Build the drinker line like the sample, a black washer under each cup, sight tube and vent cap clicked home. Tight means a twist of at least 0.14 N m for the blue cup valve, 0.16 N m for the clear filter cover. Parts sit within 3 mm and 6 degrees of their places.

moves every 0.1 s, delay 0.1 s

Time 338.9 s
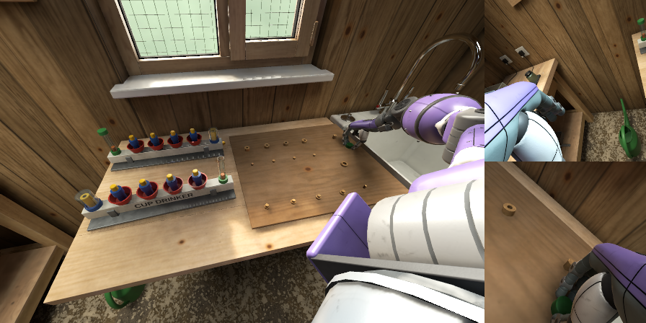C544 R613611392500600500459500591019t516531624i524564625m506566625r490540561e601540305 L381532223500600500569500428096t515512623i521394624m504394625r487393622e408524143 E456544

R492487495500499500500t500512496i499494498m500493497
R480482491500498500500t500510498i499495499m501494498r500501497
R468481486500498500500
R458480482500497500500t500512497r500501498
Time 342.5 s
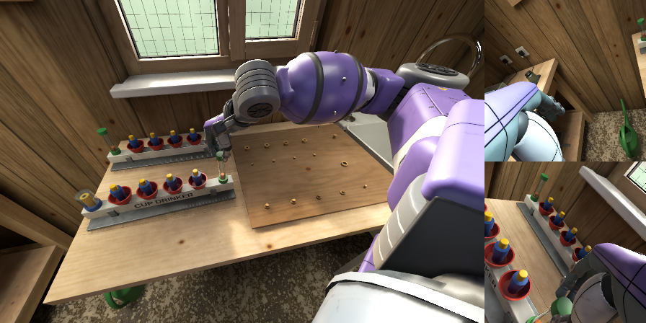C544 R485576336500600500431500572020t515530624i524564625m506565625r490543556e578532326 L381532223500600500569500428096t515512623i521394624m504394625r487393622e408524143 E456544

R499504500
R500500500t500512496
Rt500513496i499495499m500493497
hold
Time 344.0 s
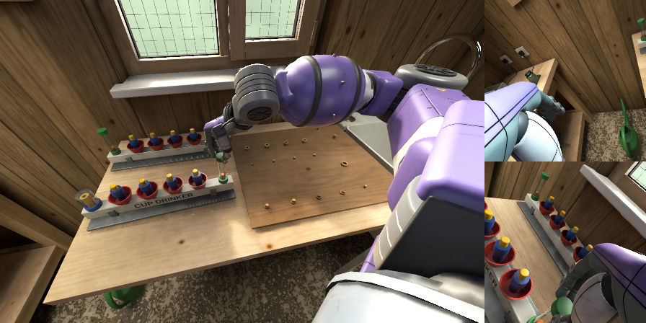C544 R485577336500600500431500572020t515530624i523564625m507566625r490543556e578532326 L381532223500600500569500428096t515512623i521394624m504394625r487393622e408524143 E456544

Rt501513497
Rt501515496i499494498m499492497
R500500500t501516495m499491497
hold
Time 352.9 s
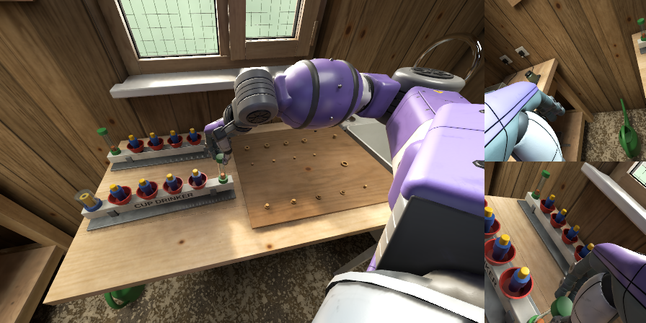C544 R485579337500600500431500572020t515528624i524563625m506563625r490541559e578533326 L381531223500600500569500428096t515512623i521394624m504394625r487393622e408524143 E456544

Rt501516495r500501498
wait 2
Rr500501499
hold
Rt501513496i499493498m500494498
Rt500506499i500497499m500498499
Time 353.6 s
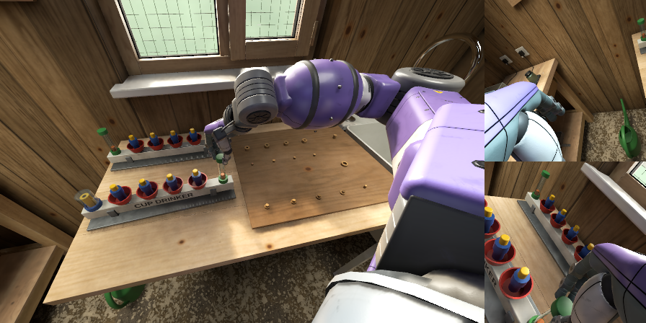C544 R485579337500600500431500572019t515529624i523562625m506563625r490543556e578533326 L381532223500600500569500428096t515512623i521394624m504394625r487393622e408524143 E456544

R500498500t500499500i500501500m500501500r500499501
Rt500499500
Rt500499500i500502500m500502500
R500493500t500498500i500502500m500502500
R501485500t500496500i500505500m500505500
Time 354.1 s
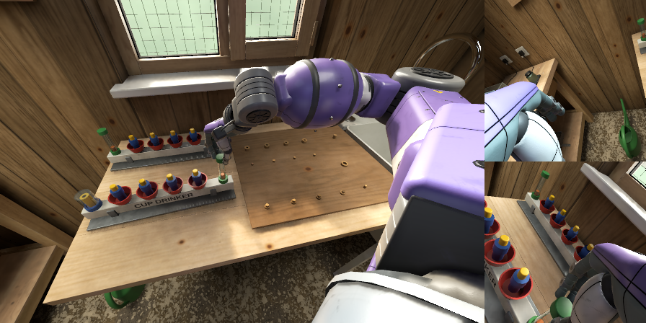C544 R485578337500600500431500572023t515526624i524564625m506565625r490542557e578533326 L381532223500600500569500428096t515512623i521394624m504394625r487393622e408524143 E456544

R506482501t500489500i500511500m500510500r500499504
R512482503t500486500i500515500m500515500r500499505
R525485505t500487500i500515500m500515500r500499506
R537488508r500499506
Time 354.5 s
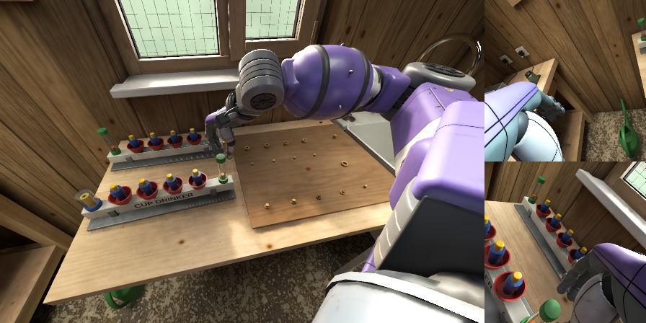C544 R487572337500600500431500572042t515517624i524575626m506575625r490541560e580531325 L381532223500600500569500428096t515512623i521394624m504394625r487393622e408524143 E456544

R546492509
R551495510
R547499509
R540503508e528494463
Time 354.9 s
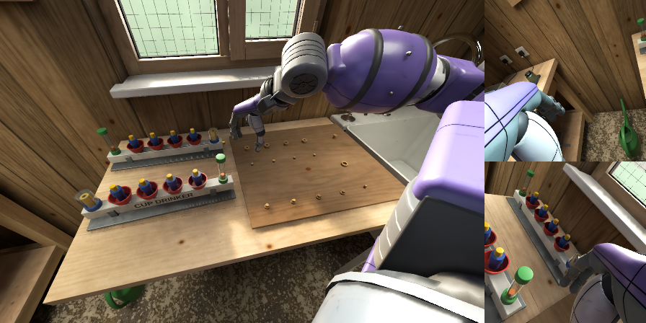C544 R506568341500600501431500572060t515509624i524584625m506584625r490540565e597526310 L381532223500600500569500428096t515512623i521394624m504394625r487393622e408524143 E456544

R528507506
R516510504
R507508502
R502503501
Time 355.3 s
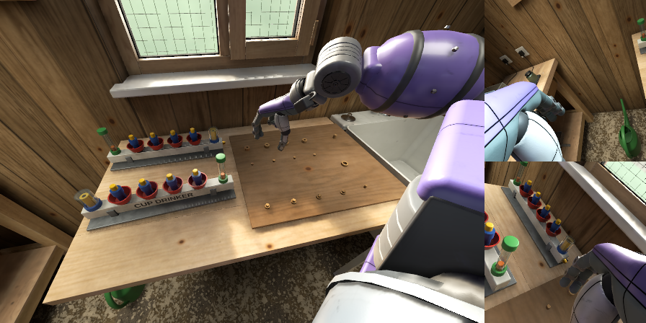C544 R519570344500600500431500572060t515509624i524584625m506584625r490540566e606523298 L381531223500600500569500428096t515512623i521394624m504394625r487393622e408524143 E456544

hold
hold
hold
hold
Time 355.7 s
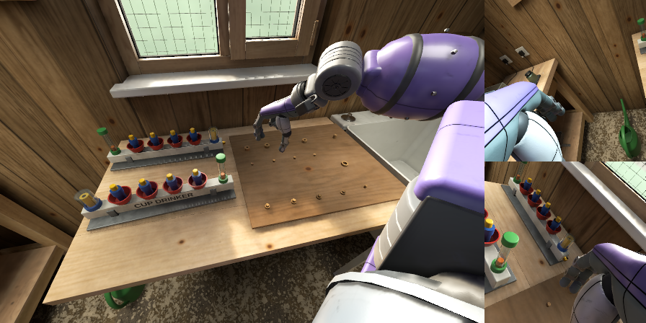C544 R519571344500600500431500572060t515509624i524584625m506584625r490540566e606523298 L381531223500600500569500428096t515512623i521394624m504394625r487393622e408524143 E456544

hold
hold
hold
hold
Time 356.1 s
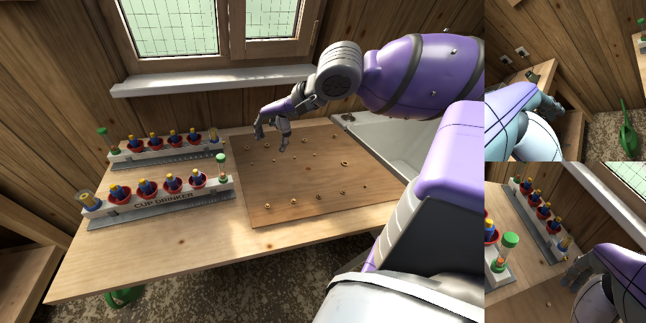C544 R519571344500600500431500572060t515509624i524584625m506584625r490540566e606523298 L381531223500600500569500428096t515512623i521394624m504394625r487393622e408524143 E456544

done
